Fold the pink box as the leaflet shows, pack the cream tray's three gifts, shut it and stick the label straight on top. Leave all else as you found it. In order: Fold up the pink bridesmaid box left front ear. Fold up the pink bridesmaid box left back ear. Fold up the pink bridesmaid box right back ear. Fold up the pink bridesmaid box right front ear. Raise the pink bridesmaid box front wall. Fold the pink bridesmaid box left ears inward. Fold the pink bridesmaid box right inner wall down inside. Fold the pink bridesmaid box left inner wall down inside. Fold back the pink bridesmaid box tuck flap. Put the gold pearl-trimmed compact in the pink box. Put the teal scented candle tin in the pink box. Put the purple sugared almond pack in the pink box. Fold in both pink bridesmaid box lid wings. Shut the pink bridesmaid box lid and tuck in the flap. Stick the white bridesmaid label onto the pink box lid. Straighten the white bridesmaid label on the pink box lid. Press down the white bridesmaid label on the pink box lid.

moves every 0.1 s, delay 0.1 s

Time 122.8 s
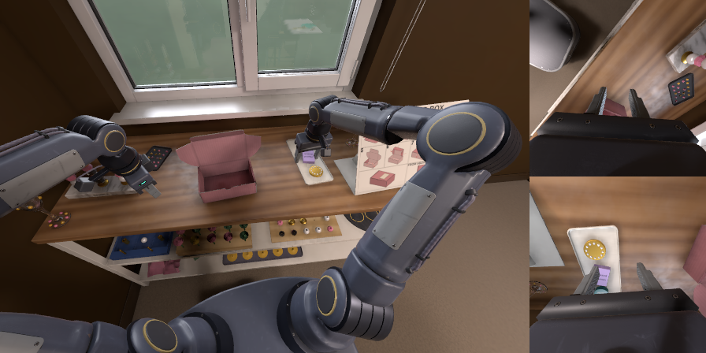C550 R542628385496598517403500475068e574542308 L417614338496598517430485570041e400541254 E486550

R539523510
R527523507
R515515503
R506506500
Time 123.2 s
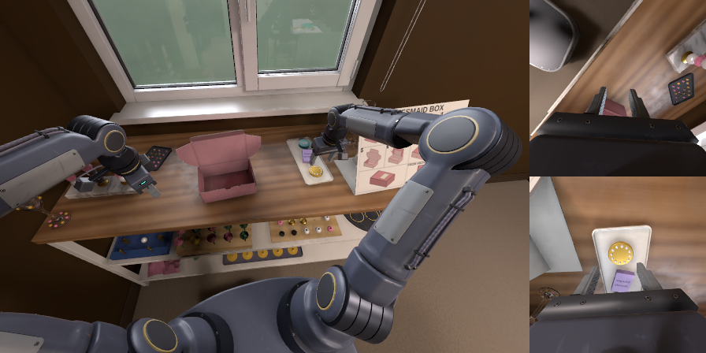C550 R556636389496598517403500475068e578546310 L417614338496598517430485570041e399541254 E486550

R502500499
hold
hold
hold
R498500499500492500500
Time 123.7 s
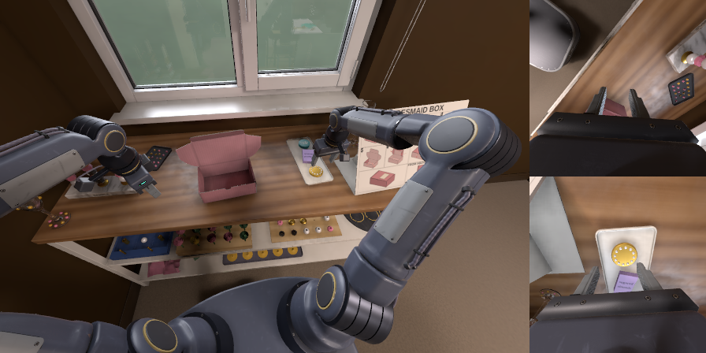C550 R558638389496598517403500475068e579546310 L417614338496598517430485570041e400541254 E486550

R497501498500485500503
R497502498500482500500
R497502498500482500504
R497502498500482500500e509506502
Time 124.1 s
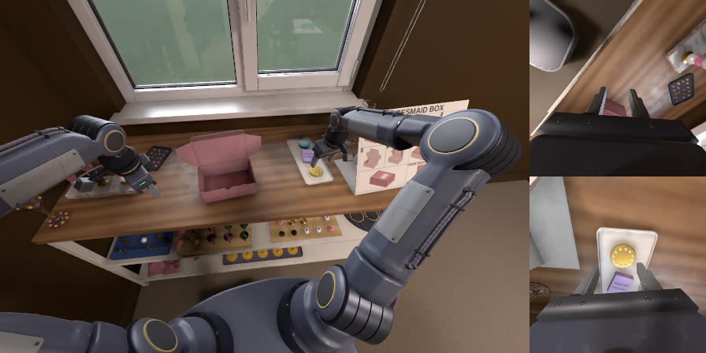C550 R557638389493598516409500459068e580547311 L417614338496598517430485570041e400541254 E486550

R497501497500482500500
R498501497500482500500
R497502498500482500503
R497504498500483500500
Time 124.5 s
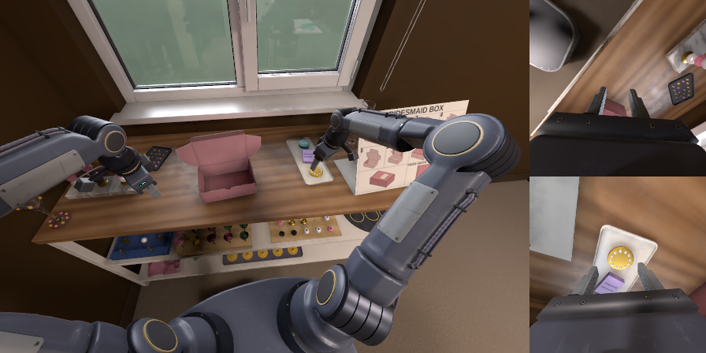C550 R556639388489598513423500436072e583550311 L417614338496598517430485570041e399541254 E486550

R498506497500484500500
R498513497500488500500
R498520498500492500500
R499521499500496500500
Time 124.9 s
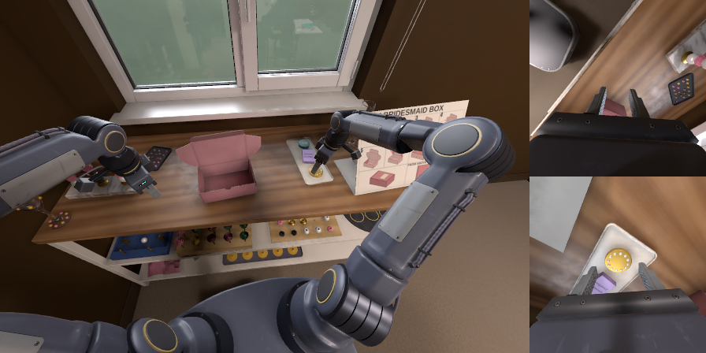C550 R555643387486598511439500421075e585552313 L417614338496598517430485570041e399541254 E486550

R501515499
R501508499
R500502499
hold
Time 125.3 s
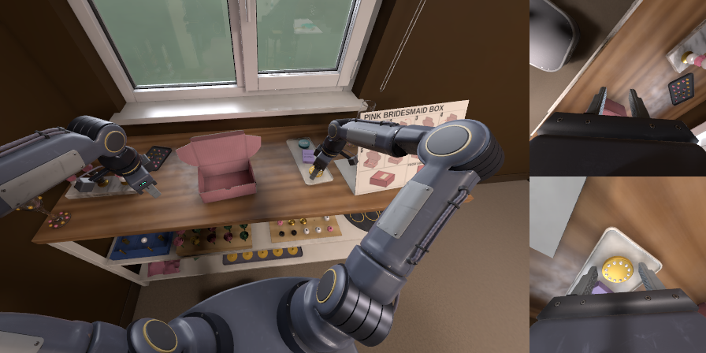C550 R555650387486599510442500419075e586555316 L417614338496598517430485569041e399541254 E486550

R500499499500500500497
hold
hold
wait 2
R499499499500500500497
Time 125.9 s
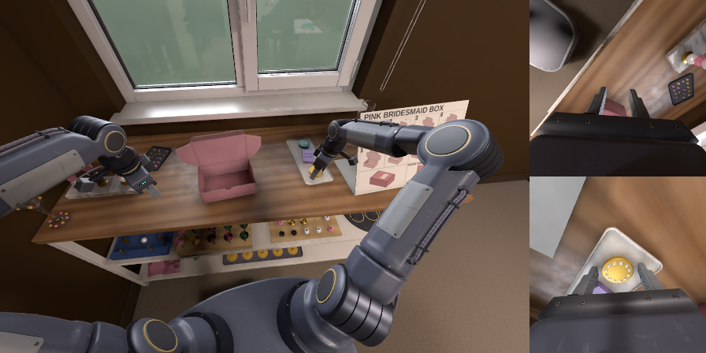C550 R555650387486599510442500419072e586555316 L417614338496598517430485570041e399541254 E486550

hold
R500499499500500500497
hold
R500499499501500500497
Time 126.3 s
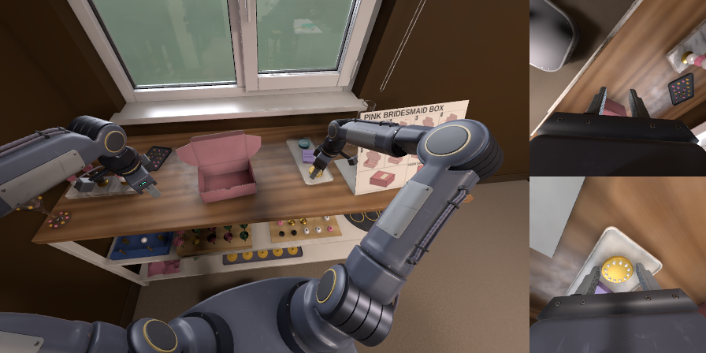C550 R554650387486599510442500419066e586555316 L417614338496598517430485570041e399541254 E486550

hold
R500499499500500500497
hold
R500500500500500500497
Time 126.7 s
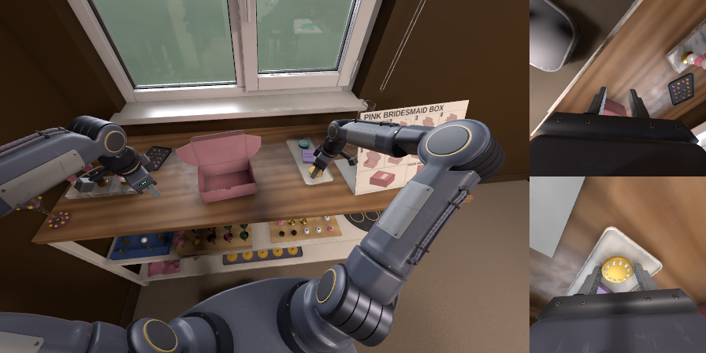C550 R554650387486598510442500419060e586555315 L417614338496598517430485569041e399541254 E486550

hold
R500499499500500500497
hold
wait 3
R497478499
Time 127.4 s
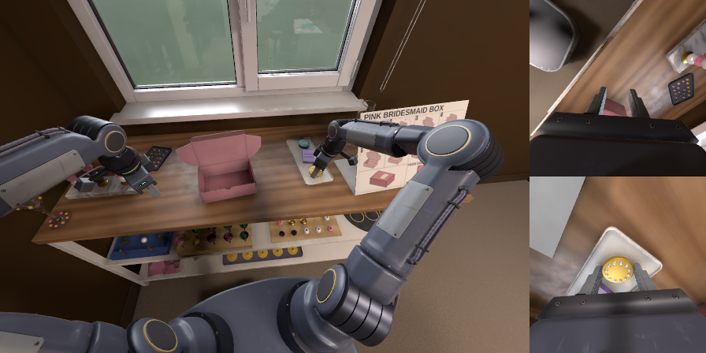C550 R554650387486598510442500419057e586555316 L417614338496598517430485570041e399541254 E486550

R493457498500501500500
R482453495501504500500
R471465491500508500500
R460476489500512500500
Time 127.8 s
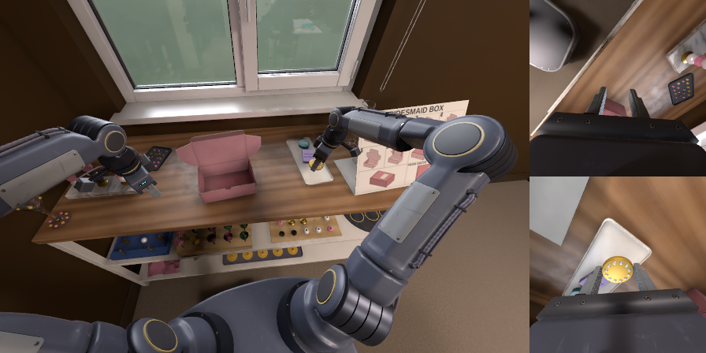C550 R552639387486598511441500419057e583549311 L417614338496598517430485569041e399541254 E486550

R452482488500514500500e483490498
R449486486500515500500e483493502
R449488486500515501500 L500499499
R448490488501515501500
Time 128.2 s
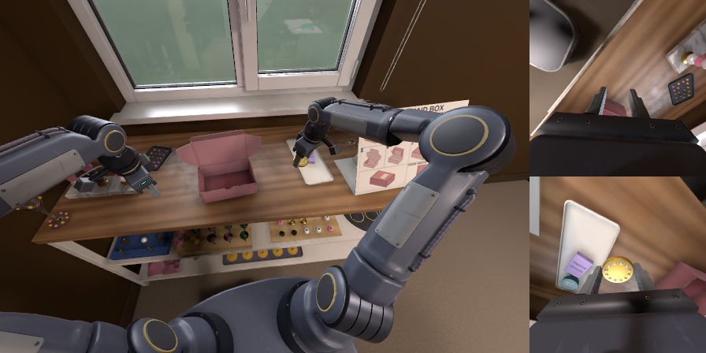C550 R532628382489598513426501433057e576545310 L417614338496598517430485570041e400541254 E486550

R447495489502513501500
R447498491502512502500
R447500492503511503500
R446502493504511502500
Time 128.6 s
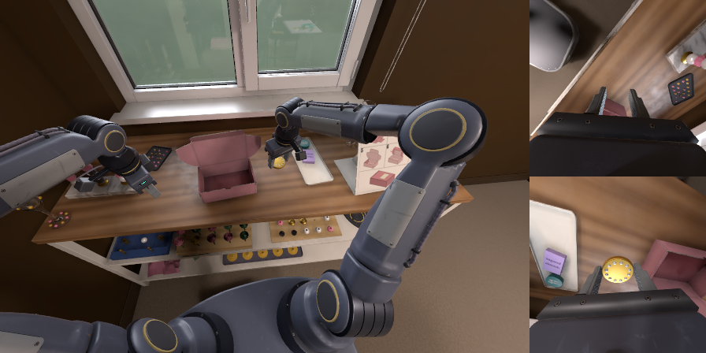C550 R510626377490598517414501449057e567543313 L417614338496598517430485569041e400541254 E486550

R446503493504510502500
R444503493504510502500
R446503493504510502500
R451502493504510502500e464507511
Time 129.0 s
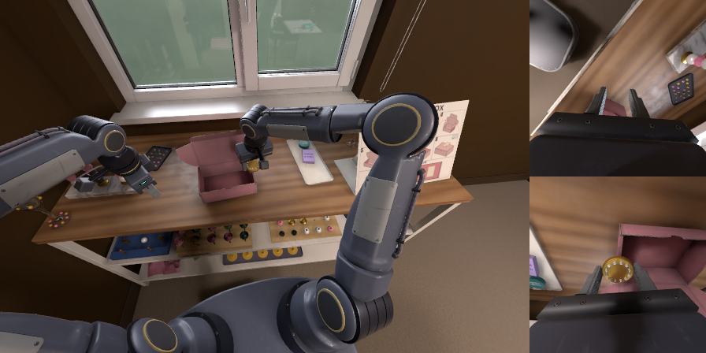C550 R490627375491597523408501461057e553543318 L417614338496598517430485569041e400541254 E486550

R457502494503509502500
R470501495502506502500
R485500497
hold
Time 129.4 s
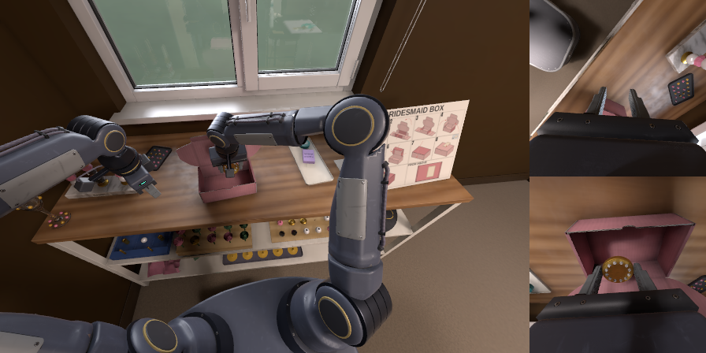C550 R469629372492595529403500474057e540546321 L418614338496598517430485569041e400541254 E486550

hold
R501499500501500500500
hold
R500499499
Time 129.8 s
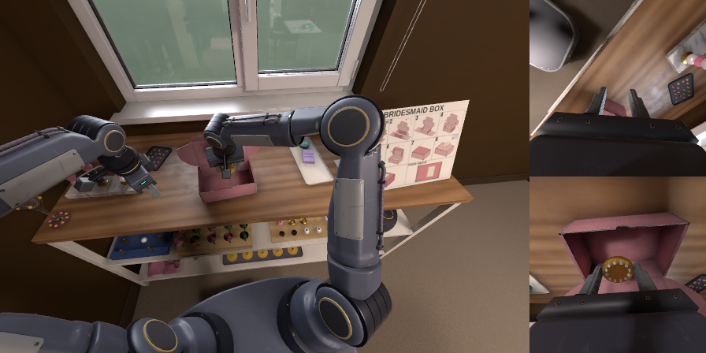C550 R468629372492595530403500475057e538546321 L417614338496598517430485569041e400541254 E486550

R501501498
R503508493500501500500
R505516490500502500500
R503524495
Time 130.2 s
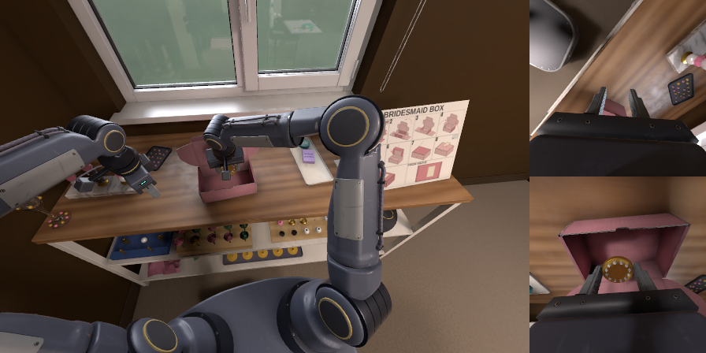C550 R468630371493595530403500475057e538546321 L417614338496598517430485569041e400541254 E486550

R500530502
R499533507
R499531507
R500523504
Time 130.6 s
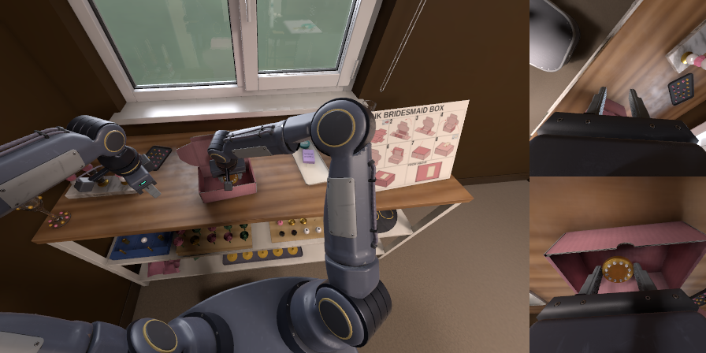C550 R468642371493595530403500476057e535549324 L417614338496598517430485569041e400541254 E486550

R500514501
R500506500
R501501500500500500510
hold
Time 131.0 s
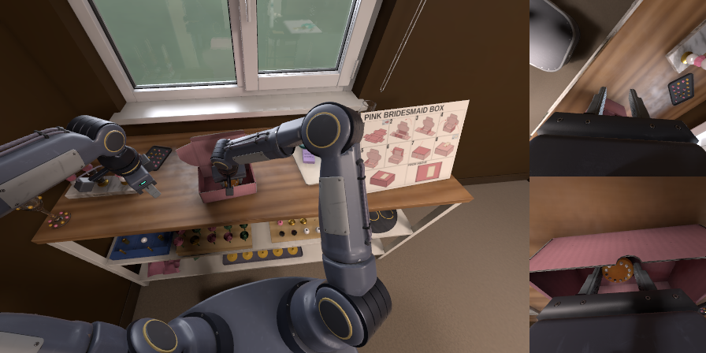C550 R468649373493595530403500476057e532552327 L417614338496598517430485569041e400541254 E486550

hold
hold
hold
hold
R501478495
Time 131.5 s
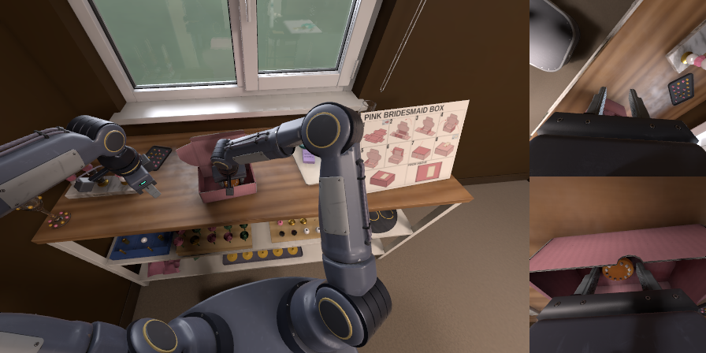C550 R468649373493595530403500476067e532552327 L417614338496598517430485569041e400541254 E486550

R503457490e516484487
R504447487
R508452488
R519465493499500500500
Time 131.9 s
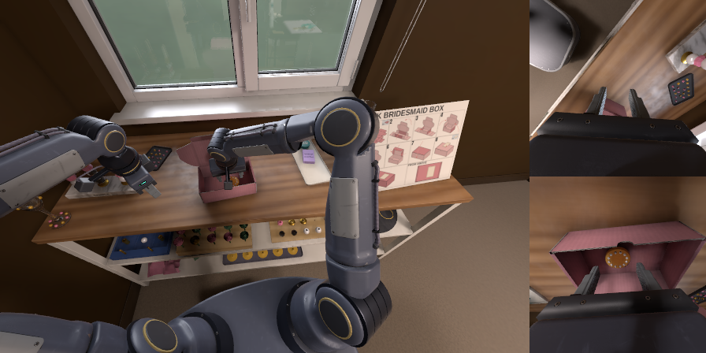C550 R469638370493595530403500476067e538546322 L418614338496598517430485570041e400541254 E486550

R532477498498500500503
R545490503496500499500
R551497505496500499500
R553500506496500499500
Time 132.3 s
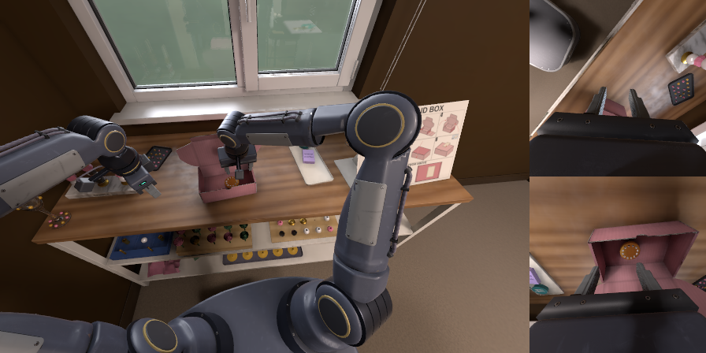C550 R481625369493596528403500476067e548541316 L417614338496598517430485570041e400541254 E486550

R554500506496500499500
R553499506496500499500
R551499507496500499500
R549500511497500499500
